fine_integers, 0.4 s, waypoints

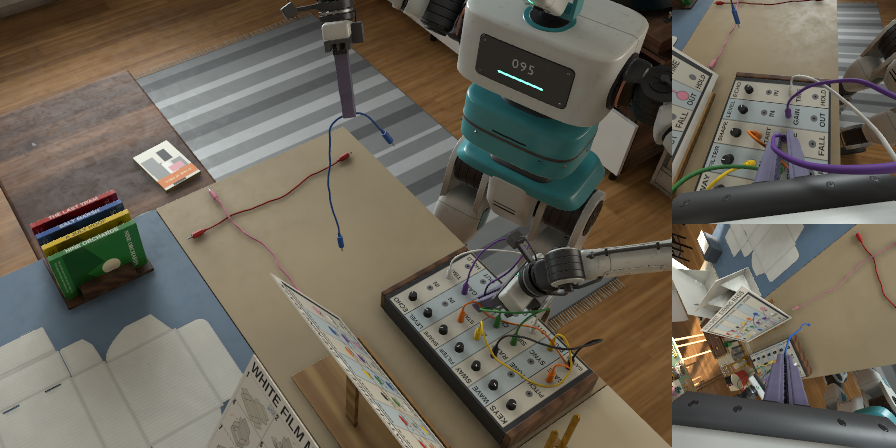R 441 -204 418, 30 41 -86, -73 -49 -48, 3. L 427 134 79, -2 -51 -86, -100 4 0, 11. Base. Camera 1320 452 1325, -53 -41 -75, -62 79 0
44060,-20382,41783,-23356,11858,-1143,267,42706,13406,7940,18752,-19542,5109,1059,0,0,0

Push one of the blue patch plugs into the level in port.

44005,-20354,42856,-23383,11432,-1173,20,42696,13494,7843,18778,-19566,5039,0,-4,0,-1
